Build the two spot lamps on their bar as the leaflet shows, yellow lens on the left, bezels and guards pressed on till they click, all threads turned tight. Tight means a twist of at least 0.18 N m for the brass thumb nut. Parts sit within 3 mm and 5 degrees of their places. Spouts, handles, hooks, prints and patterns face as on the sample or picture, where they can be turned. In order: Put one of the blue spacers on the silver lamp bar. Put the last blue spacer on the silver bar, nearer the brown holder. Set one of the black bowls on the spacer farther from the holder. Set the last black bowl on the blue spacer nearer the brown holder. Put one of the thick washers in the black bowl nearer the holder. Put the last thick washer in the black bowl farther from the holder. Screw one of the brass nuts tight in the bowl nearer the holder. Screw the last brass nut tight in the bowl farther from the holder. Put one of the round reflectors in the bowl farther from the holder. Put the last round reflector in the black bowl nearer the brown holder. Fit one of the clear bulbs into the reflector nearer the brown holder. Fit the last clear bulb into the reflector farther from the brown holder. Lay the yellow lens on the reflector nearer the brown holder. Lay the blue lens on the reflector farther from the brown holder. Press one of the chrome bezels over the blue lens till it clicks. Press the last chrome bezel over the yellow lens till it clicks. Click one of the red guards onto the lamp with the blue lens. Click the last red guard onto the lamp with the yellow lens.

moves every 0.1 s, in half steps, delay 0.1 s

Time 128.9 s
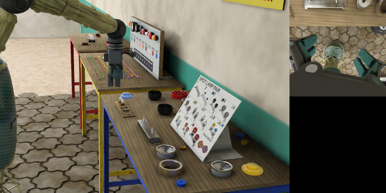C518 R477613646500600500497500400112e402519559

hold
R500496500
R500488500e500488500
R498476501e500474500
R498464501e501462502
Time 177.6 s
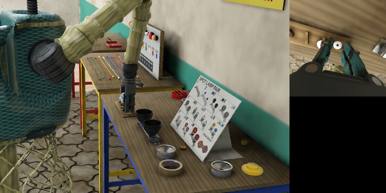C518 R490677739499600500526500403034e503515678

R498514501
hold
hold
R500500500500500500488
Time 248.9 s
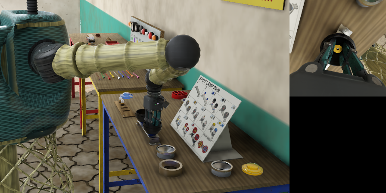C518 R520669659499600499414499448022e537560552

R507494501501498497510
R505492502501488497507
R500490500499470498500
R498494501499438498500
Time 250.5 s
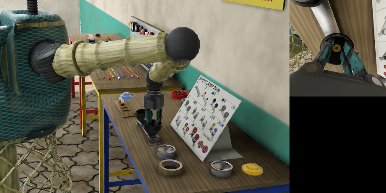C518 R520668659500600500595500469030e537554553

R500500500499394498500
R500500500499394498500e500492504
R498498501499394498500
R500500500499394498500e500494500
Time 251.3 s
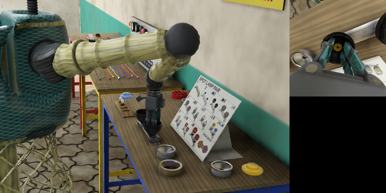C518 R520668659500600500532500595029e537550555

R498498501499394498500
R498500501499394498500e501496502
R498500501499394498500
R498500501500396500500e500496500
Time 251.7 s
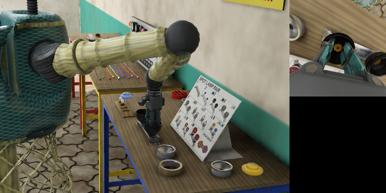C518 R520668659500600500455500589029e537549556

R498498501500396500500
R497500499499406498500e500496504
R498502501499426498490
R500504500500454500500
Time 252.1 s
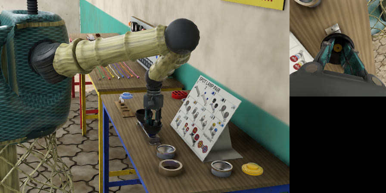C518 R520668659500600500407500537029e537547557

R500502500500480500500
R500502500500510500500
R500502500500538500500e502508495
R500502500501566502496
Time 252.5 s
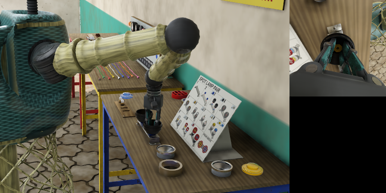C518 R520668659500600500405500531022e537547558

R500502500501588502500e501510493
R500502500501602502500
R500502500501606502500e500510496
R501500502501606502500e500512496
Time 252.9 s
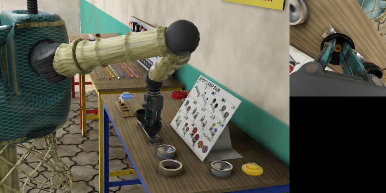C518 R520668659500600500443500582022e537548557

R501500502501606502500
R501500502501606502500e501510493
R503500501501606502500
R503500501501604502500e500512496
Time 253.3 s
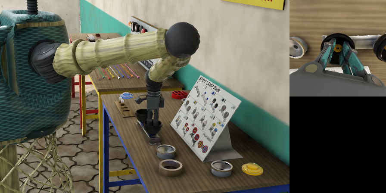C518 R520668659500600500516500599022e537550556

R503500501500604500500
R503500501500606500500e502510495
R504500503501606502500
R504500503501606502500e501510493
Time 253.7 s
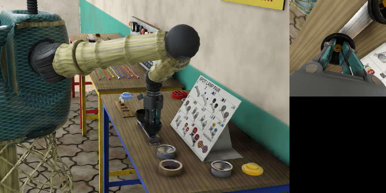C518 R520668659500600500580500559022e537552555

R505500502500604500500
R505500502500604500500e501510493
R505498502500606500500
R505498502500606500500e501510497
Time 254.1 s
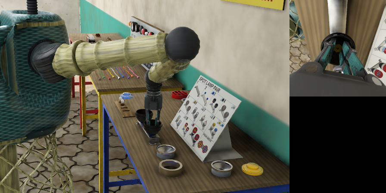C518 R520668659500600500599500487022e537554554

R505498502500606500500
R508498502503606501500e498510497
R508498502502606499500
R507498501502606499500e499510489
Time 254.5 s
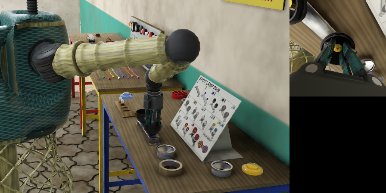C518 R520668659500600500562500421022e537555553

R507498501502604499500
R505498502502604499500e500510491
R505498502500606500500
R505500502500606500500e501510497
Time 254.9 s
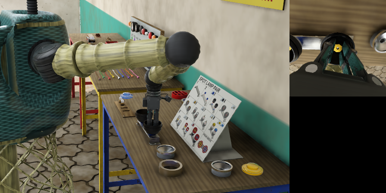C518 R520668659500600500490500401022e537557552

R503500501500606500500
R503500501502600499500e499510494
R503500501502582499500
R503500501500558500500
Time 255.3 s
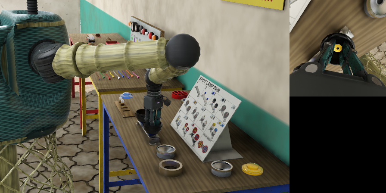C518 R520668659500600499426499433022e537559552

R503500501500530500500
hold
hold
R503498501500490500510
